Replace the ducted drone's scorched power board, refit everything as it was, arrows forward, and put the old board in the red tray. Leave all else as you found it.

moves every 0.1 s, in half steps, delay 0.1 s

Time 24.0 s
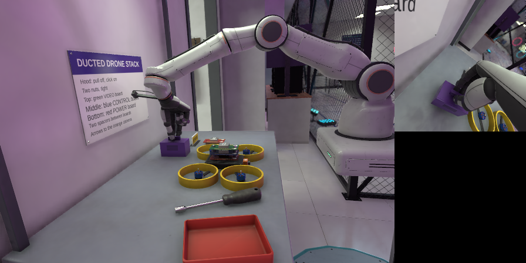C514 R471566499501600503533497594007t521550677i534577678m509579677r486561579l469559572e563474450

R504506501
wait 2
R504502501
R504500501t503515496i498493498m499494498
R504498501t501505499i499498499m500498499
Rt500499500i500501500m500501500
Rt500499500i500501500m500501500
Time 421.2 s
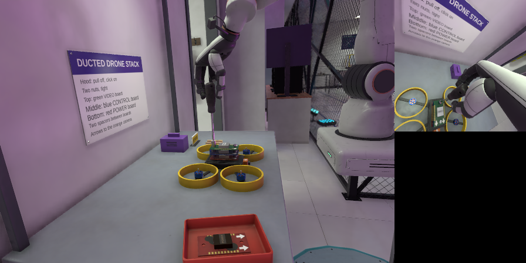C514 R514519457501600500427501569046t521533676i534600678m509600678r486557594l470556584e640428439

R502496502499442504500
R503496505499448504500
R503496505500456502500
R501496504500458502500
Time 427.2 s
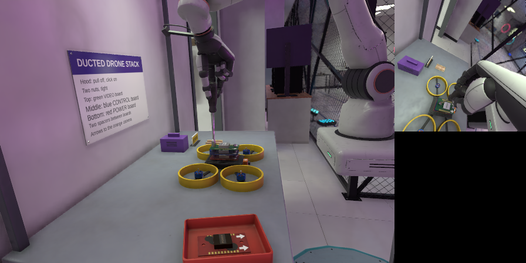C514 R514518458499600501565500576023t522544676i534587678m509590678r486561580l469559572e598438436

R502504500496594497500
R502502500496578497500
R502502500496550497500t500511498i499495499m500494498
R502502500496520499500t500503500i500499500m500499500
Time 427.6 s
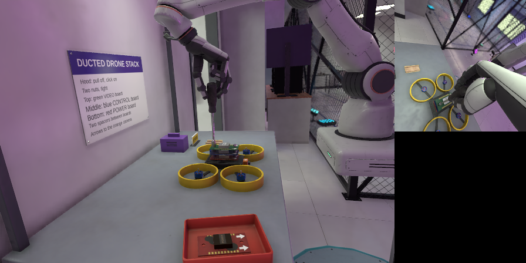C514 R514518458500600501596500529024t521543676i533586678m509590678r486561580l469559572e586446440

R504502501498494500500t501500500i500501500m500501500
R504502501498480500500t501499500i500502500m500502500
R502502498498470500500t500498500i500503500m500502500
R502502498500454500500t500498500i500503500m500503500
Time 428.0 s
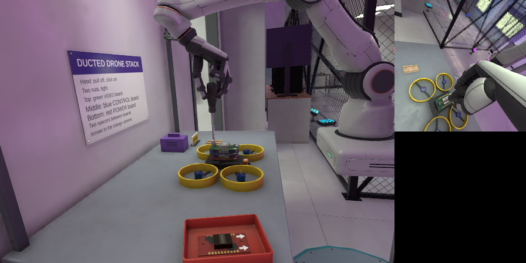C514 R514519458500600500592500540028t522541677i534589678m509592678r486561580l469559572e588445440

R504500499500436500500t500493500i500509500m500506500r500499502l500499502
R504496501500414500500t500492500i500511500m500508500r500499505l500499504
R504494501502402502500r500498505l501498505
R504494499502394502500i500504500r500498509l501498508
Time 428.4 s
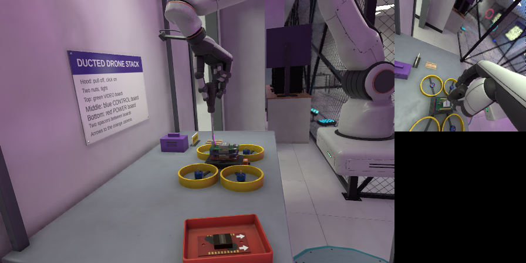C514 R514519458501600500553500585045t521534677i534600678m509600678r486560584l469558576e601437436

R504494499502392502500l501498506
R504496501500396502500r500499507l500501504
R504496503499400504500r500500503l501500502
R504494503501400504500r500500503l501500502
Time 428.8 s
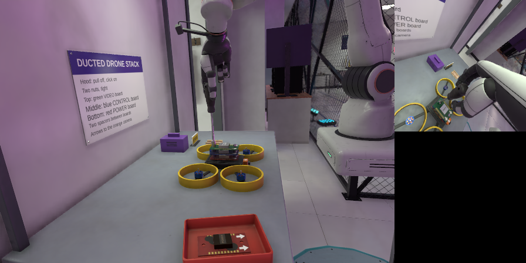C514 R514519458501600499476501597047t521533677i534600678m509601678r486558592l469557582e625429438

R504494501501404504500r500499502
R504494501499416504500l500499501
R504494503499434504500
R504496503499440504500
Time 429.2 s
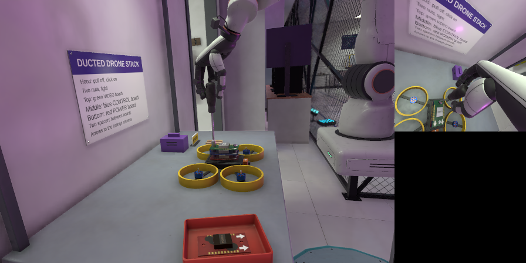C514 R514519458501600500423501564047t521533677i534600678m509601678r486557594l469556584e641428439

R504496503499446504500
R501496504499452504500
R501496504500456502500
R502498502500458502500
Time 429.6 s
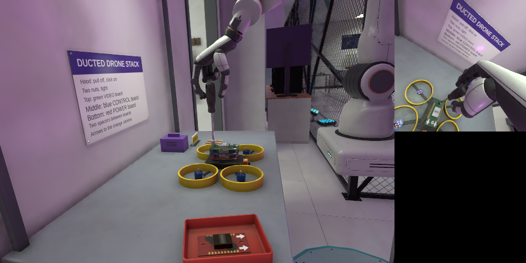C514 R514519458501600501405501531047t521533677i534600678m509601678r486557594l469555584e645428439

R502498502500458502500
R501498504498458502500
R501496504498458502500
R502496502498458502500
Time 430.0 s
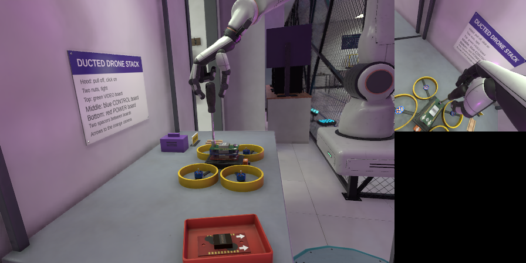C514 R514519458500600501400500500047t521533677i534600678m509601678r486557594l469555584e643428438

R502498502500456502500
R500500502500456500500
R500498502498452500500
R500498502498446500500
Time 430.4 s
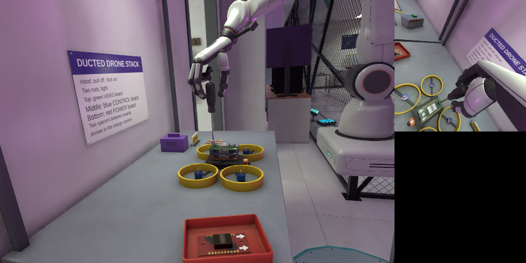C514 R514519458500600501406500466047t521533677i534600678m509601678r486557594l469555584e637428440

R502500502498440500500
R502500502498436500500
R502500502498428500500
R502500502498416498500t500501500i500499500m500498500
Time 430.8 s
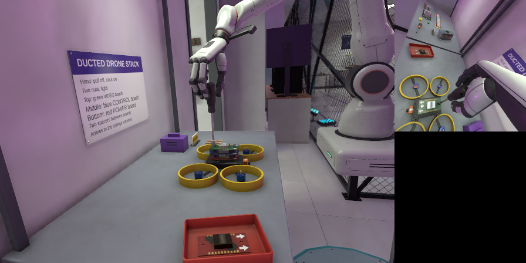C514 R514519458499600501428500431047t521533677i534600678m509601678r486557594l469555584e628429444

R502502500498410498500t500505500i500495500m500494500
R502502500498406498500
R502502500499416496500t500503500i500499500m500498499r500500499l501500500
R500502500501432496500t500508498i500496499m500496498r500501497l501500498
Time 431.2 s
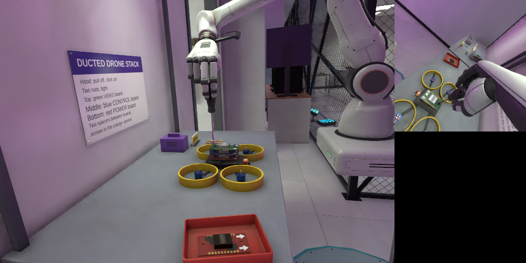C514 R514519458498600500495500400038t522537677i534596678m509595678r486557594l469555584e605436453

R502500500501454496500t500504500i500495500m500495500r500501500l501500500
R504498501501476496500t500503500m500496500r500500501l500500501
R504498501501490496500t500496501i500497501m500502501
R502500500i500495500
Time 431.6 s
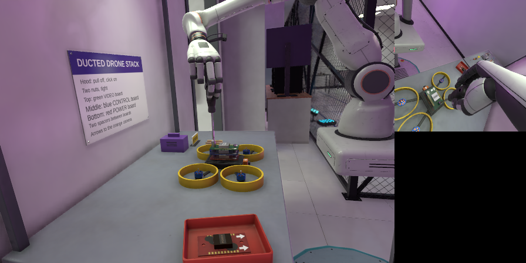C514 R514519458499600500518500402031t522540677i534591678m509593678r486557594l470555585e599439455

Ri500494500
Ri500494500
Rt500502500i500499500m500499500
R504498501500512500500t500507499i500499499m500497499r500500498l501500499
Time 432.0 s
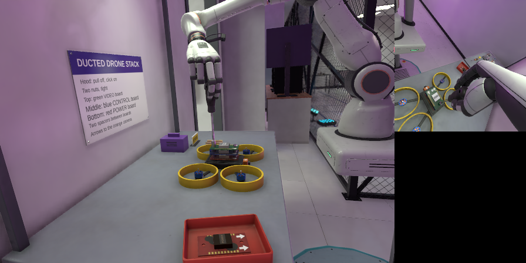C514 R514519458500600500518500402033t521536677i534586679m509595678r486557594l470555585e598440455

R504498501500532500500t501511498i499497499m500495499r500500496l501501496
R504496501500556500500t501510498i499496499r500500496
R504496501500580502500t502509498i499493498m500497499r500500496l501501496
R504494501500592502500t502511497i499492497m500496498r500500496l501501497
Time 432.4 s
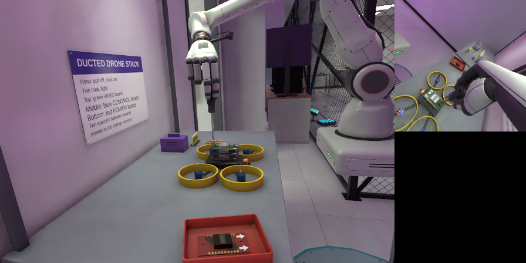C514 R514519458501600500480501402028t521541676i534588678m509592678r486557590l470557581e608435453

R504494503499598504500t502513497i498491497m500495498r500500496l501501497
R504494501499592504500t503516496i498491497m500494498r500501496l500501497
R504494501501584504500r500501496l500500497
R502494498501574504500r499501496l500500497
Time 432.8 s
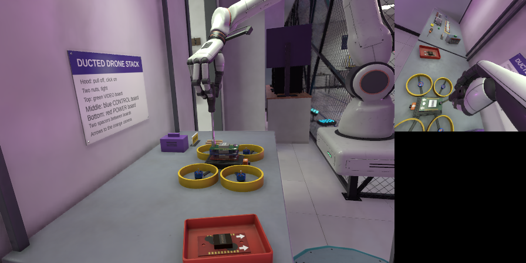C514 R514519458502600499422501437027t521541676i534587678m509591677r486558585l470558576e627429445

R502494498501566504500r499501496l500501497
R502494500502556502500
R502496498502550502500
R502496498502548500500r500502498l500501498
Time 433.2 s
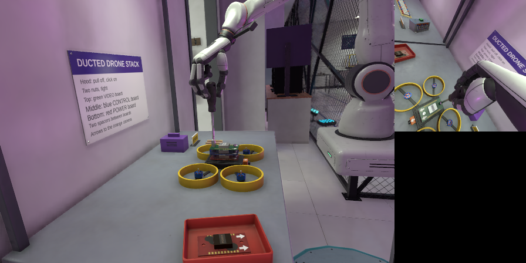C514 R514519458501600499403501477027t521541676i534587678m509591677r486558581l469559574e639428440

R502496500502548500500
R502496500502544500500
R502496498502542500500r499502499
R500496498502542500500
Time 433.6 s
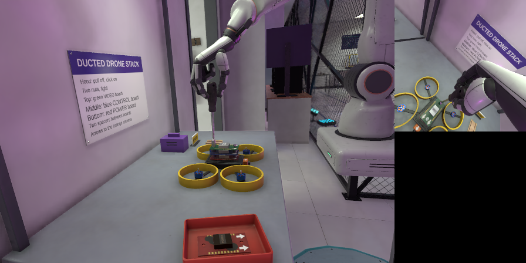C514 R514519458501600499401501511027t521541676i534587678m509591677r486560579l469560572e644428438

R502498500502542500500
R502498500502542500500
R500498500502546500500
R500498500502548498500
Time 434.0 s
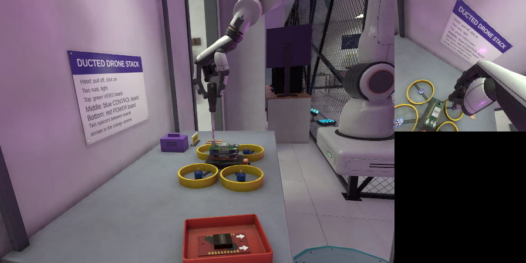C514 R514519458500600499410500543027t521541676i534587678m509591677r485561579l469560572e645428439

R500498500502548498500
R500498500502552498500
R502498500500566498500
R502500500500582498500
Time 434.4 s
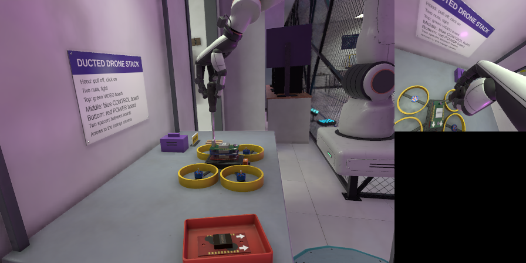C514 R514519458499600499436500576027t521541676i534587678m509591677r485561579l469560572e639428439

R500500500501592496500
R500500500501600496500
R500502500501602496500
R500502500499600496500
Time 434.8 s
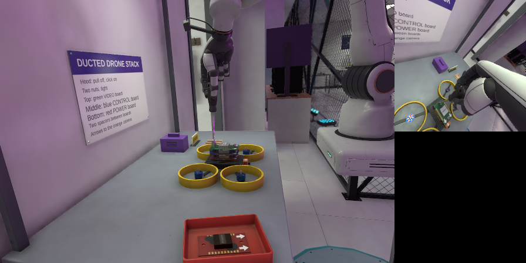C514 R514518458498600500502500600027t521541676i534587678m509591677r485561579l469560572e619430437

R500502500499604496500t504515496i498490497
R502502500499602496500
R502504500497600495500
R504504501496602497500
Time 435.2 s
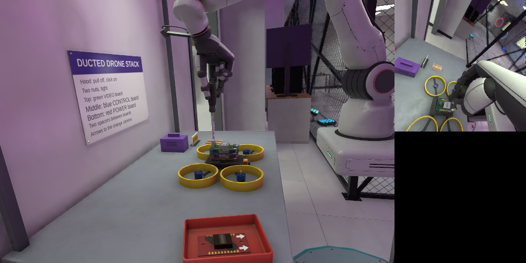C514 R514518458499600501571500570027t521541676i534587678m509591677r485561579l469560572e596439437

R502502502496588497500
R502502500496566497500t503514497i499491497m500495498
R504502501496534497500t501506499i499496499m500498499
R504502501498506500500t500499500i500501500m500501500
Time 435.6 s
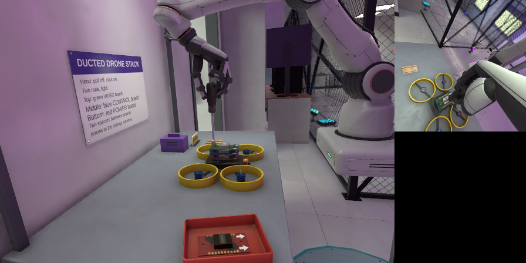C514 R514518458500600501596500528027t521541676i534587678m509591677r485561579l469560572e586446441

R504502499498486500500t500499500
R504500499498476500500t500498500i500502500m500502500
R502500500500460500500t500498500i500502500m500502500
R502500500500446500500t500496500i500504500m500504500
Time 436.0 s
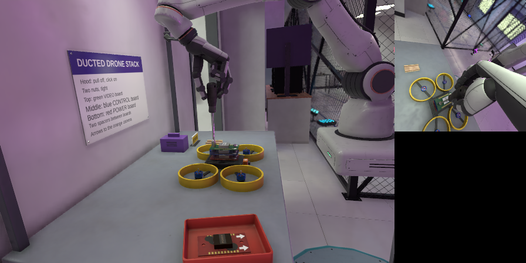C514 R514519458500600500589500545032t521538676i534590678m509593677r485561579l469560572e589444439

R504498499500426500500t500493500i500511500m500507500r500498506l501498505
R504496501502406500500t500495500r500498505l500498504
R504494499502396502500r500497509l501497508
R502494498502394502500r500499506l500499505
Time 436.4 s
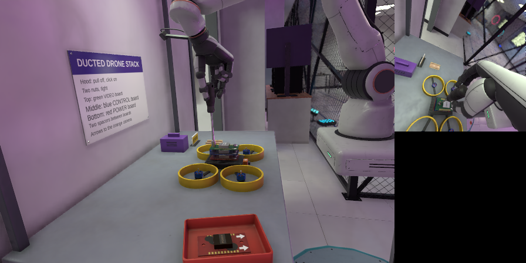C514 R514519458501600500544500590046t521533676i534600678m509600677r485559585l469557577e604435436

R504494501502396502500r500500505l500500504
R504494501502400502500r500500503l501500502
R504494501500400502500r500500503l501500502
R504496501499398504500l501500502
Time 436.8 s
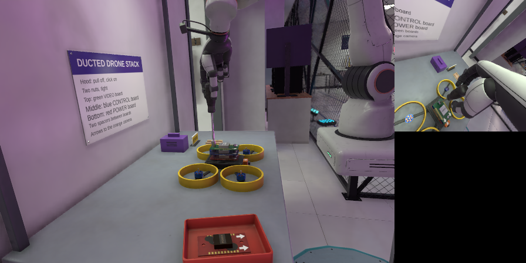C514 R514519458502600500468501595047t521532676i534601678m509600677r486558591l469556582e627429438

R504496503499408504500r500499502l501500502
R504494503499426504500r500499502
R504494503499438504500l501499501
R504496503499442504500l500499501
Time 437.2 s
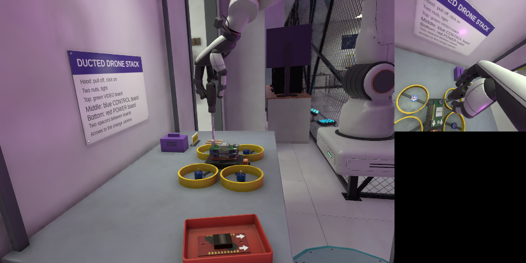C514 R514519458502600500424501564047t521532676i534601678m509600677r486557593l470556584e640428439

R501496504499448504500
R501496504499456504500
R501498504500458502500l501500500
R501498504500458502500
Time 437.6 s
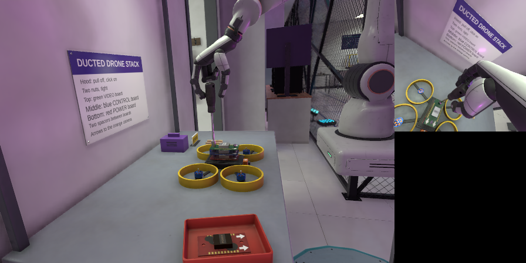C514 R514519458501600501404501527047t521532676i534601678m509600677r486557594l469555584e645428438

R502498502498458502500
R502496502498458502500
R501496504498458502500
R502498502498458502500
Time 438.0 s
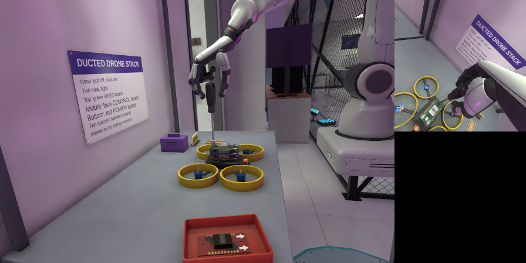C514 R514519458500600501400500495047t521532676i534601678m509600677r486557594l470555584e643428438

R500500502498458502500
R500498502500456500500
R502498502500450500500
R502498502498442500500
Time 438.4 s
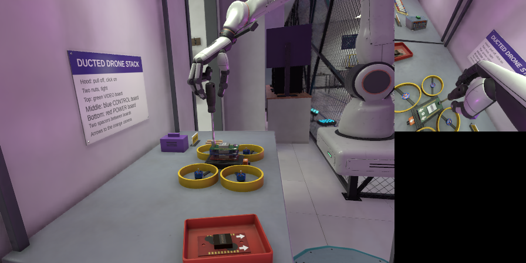C514 R514519458500600501408500462047t521532676i534601678m509600677r486557594l470555584e636428441

R500500502498438500500
R500500502498432500500
R502500500498420500500
R502500502498412498500t500503501i500495500m500497501
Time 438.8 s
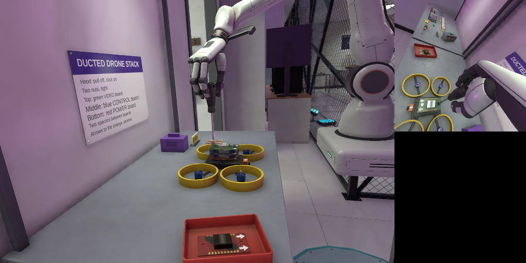C514 R514519458499600501440500420047t521532676i534601678m509600677r486557594l470555584e622430447

R502502502498408498500t500505501i500494500m500496501
R502502500499410496500t500505500m500496500
R500502498499422496500t500505499i500497499
R500500498501442496500t501509498i499495499m500495499r500500497l500500497
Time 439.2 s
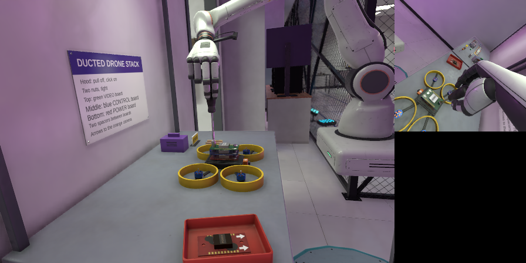C514 R514519458498600500501500400036t521538677i534594678m509596678r486557594l470555584e604437454

R502500500501464496500t500504500i500495500m500495500r501500500l500500501
R504500501501484496500t500503500r500500501l500500501
Rt500496500i500497500m500501500
Rt500497500i500495500
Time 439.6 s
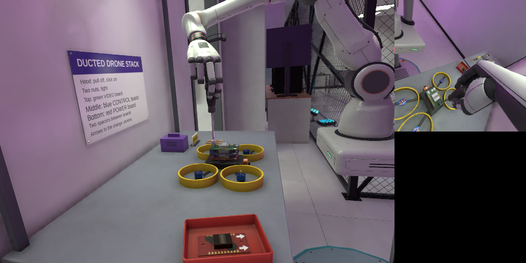C514 R514519458499600500518500402030t522541677i534590678m509593678r486557594l469555585e599439455

R502500500
Ri500496500
Rt500503500i500499500m500499500
R504498501500502500500t501508498i499498499m500496499r500500497l501500498
R504498501500520500500t501513497i499496498m500494498r500500496l501501496
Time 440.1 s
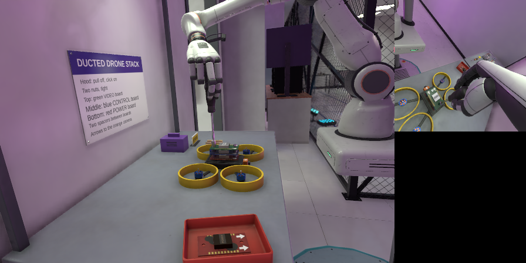C514 R514519458500600500518500402031t521538677i534586678m509595678r486557594l469555585e598440455

R504496501500544500500t501513497i499494498m500494498r500500496
R504494501500568502500t501513497i499492498r500500496l501501496
R504494501500588502500t502517496i498490497m499493498r500500496l501501497
R504494501500596502500t502520494i498489496m499491497r500501496l501501497
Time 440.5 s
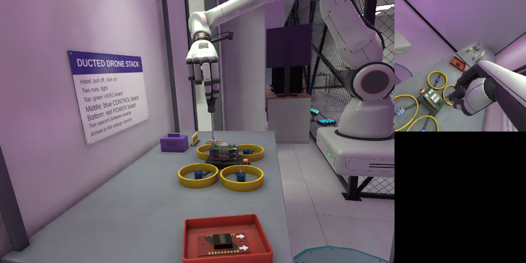C514 R514519458501600501479501402026t521542676i534586678m509592677r486557589l470557580e611434452

R502494500499596504500t503524493i498487496m499489496r500501496l500501497
R502494500499586504500t503527491i498486495m500488495r500501496l500501497
R504494501501578504500t503528491r500501496l500501497
R504494499501572504500t503529491i497484495m500486495r500501496l500501497
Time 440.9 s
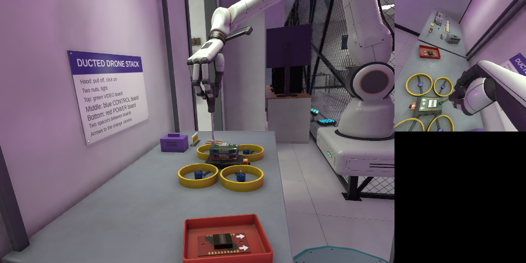C514 R514519458502600499427501432025t521542676i534585678m508591677r486558584l470558576e625429446

R502494498501562504500l500501497
R502494498502552502500r499502498
R502496500502548500500
R502496500502546500500
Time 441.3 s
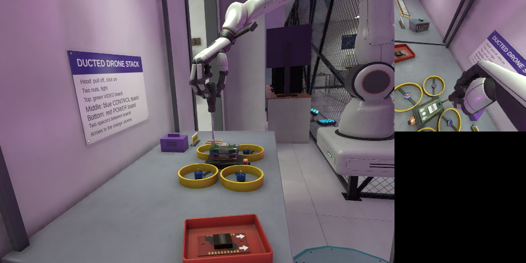C514 R514519458501600499403501477024t521542676i534585678m509591677r486559580l469559573e640428439

R502496500502546500500r500502499
R502496498502544500500
R500496498502544500500
R500496498502542500500
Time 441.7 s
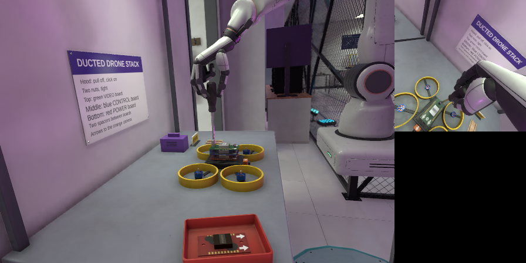C514 R514519458501600499401501511024t521542676i534584678m509591677r486561580l469559572e645428438

R502496500502542500500
R502498500502544500500
R500498500502546498500
R500498500502550498500
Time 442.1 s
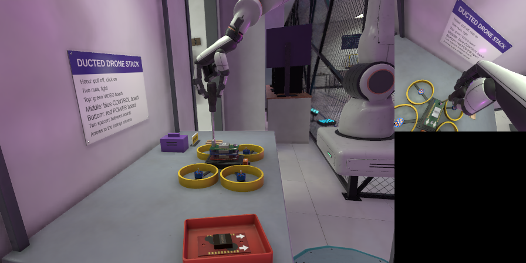C514 R514519458500600499409500542024t521542676i534584678m509591677r486561580l469559572e645428439

R500498500502550498500
R502498500500560498500
R500500500500574498500
R500504500500586498500
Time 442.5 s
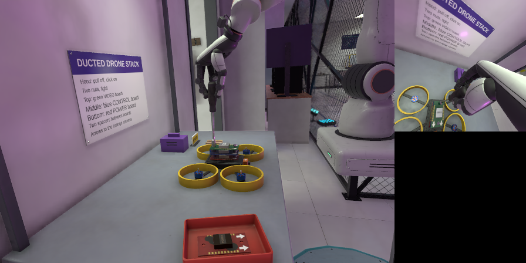C514 R514519458499600499430500571024t521542676i534584678m509591677r486561580l469559572e641428439

R500506498501594496500
R500506500501600496500
R500508500501602494500
R502510500499602494500t505529490
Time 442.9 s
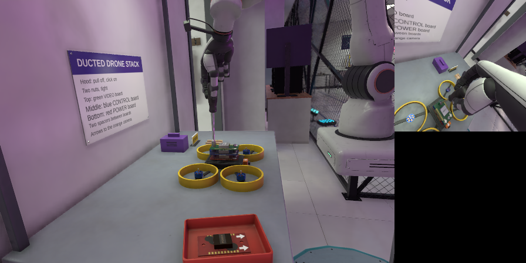C514 R514519458498600500502500600024t521542676i534584678m509591677r486561580l469559572e616431436

R502510500497602495500
R502510500497602495500
R502510500497604495500
R502510500497596495500
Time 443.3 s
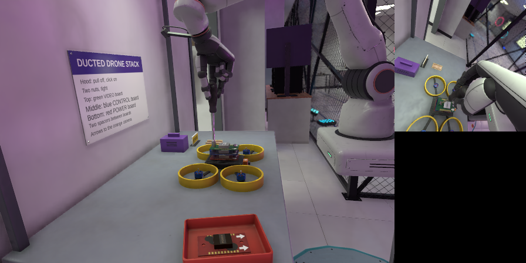C514 R514519458498600501572501570024t521543676i534584678m509591677r486561580l469559572e594440437

R504510501496576497500
R504510501496552497500
R504510499496526497500
R502510500
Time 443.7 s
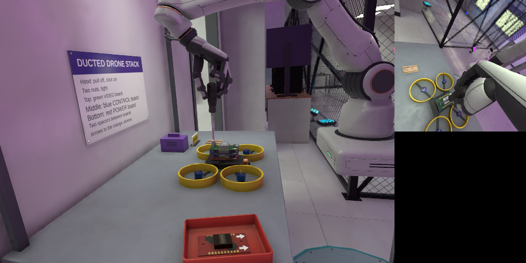C514 R514519458499600501596501527024t521543676i534584678m509591677r486561580l469559572e586446441

hold
hold
R502510498500484498500
R500508500500466498500
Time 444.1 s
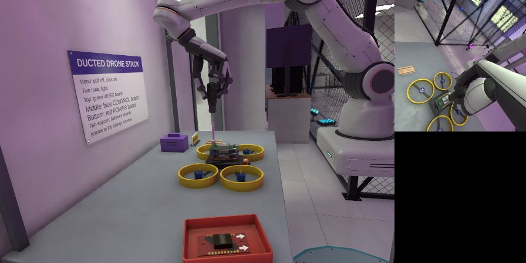C514 R514519459499600500596501527024t521543676i534584678m509591677r486561580l469559572e586446441

R500508498498462500500
R502508498498466500500
R504504499500476498500
R504500499500486498500t503522494i498488496m499490496
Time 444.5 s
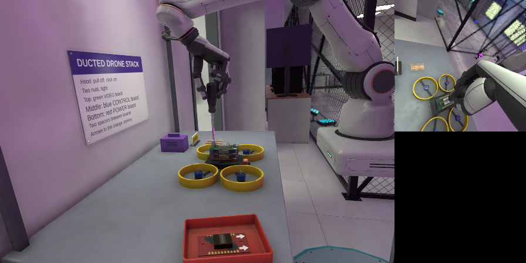C514 R513519458500600500586500551024t522543676i534585678m509591677r486561580l469559572e590443438

R502500500500488500500t501507499i499496499m500496499
R502500500500486500500t500499500i500501500m500501500
R504500499500480500500i500501500
R504500499498472500500t499499500i500502500m500502500
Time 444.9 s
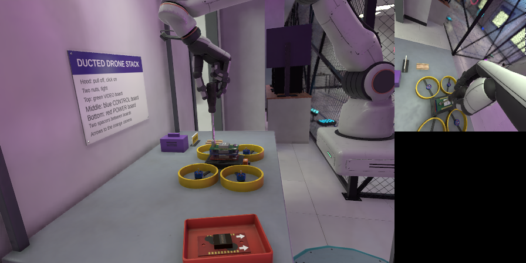C514 R513518458500600501581500559027t523541676i534586678m509592678r486561580l469559572e592441437

R504498499500456500500t499498500i500502500m500503500
R504498501500440500500t499495500i500507500m500506500r500499502l500499502
R504496501500418502500t499491500i499513500m500510500r500500505l500500504
R504496503502402502500t499494500m500506500r500497508l500498504
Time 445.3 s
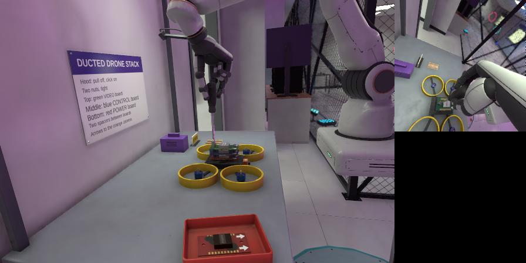C514 R513519458501600500553500585036t522537676i534591678m509597678r486561581l469559573e604435436

R504494501502398502500m500502500r500499504l501497508
R504494499502396502500r500496506l501498505
R504494501499396504500r500498507l500500504
R504494501499400504500l501500502
